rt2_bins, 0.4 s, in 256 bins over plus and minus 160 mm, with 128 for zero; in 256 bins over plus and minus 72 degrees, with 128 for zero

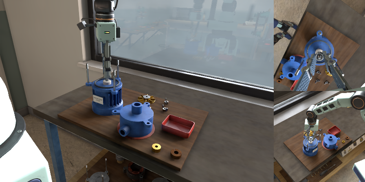R 468 306 174, 1 1 -100, 48 88 1, 25. Base. Camera 58 -273 423, 64 64 -42, 72 -69 4

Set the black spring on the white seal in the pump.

0 128 128 114 128 128 128 228 128 128 128
